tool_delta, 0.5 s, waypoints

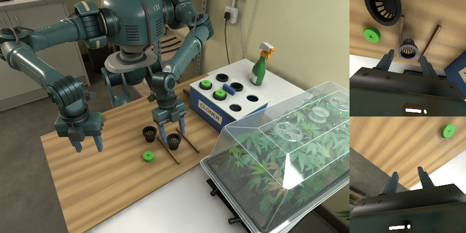R -252 517 413, 0 100 0, 100 0 5, 52. L 1 598 539, 16 96 -22, 84 -1 55, 69. Base. Camera 681, 1 68 73, 100 -1 0

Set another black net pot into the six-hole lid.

R500500500 L503499513 B500500500
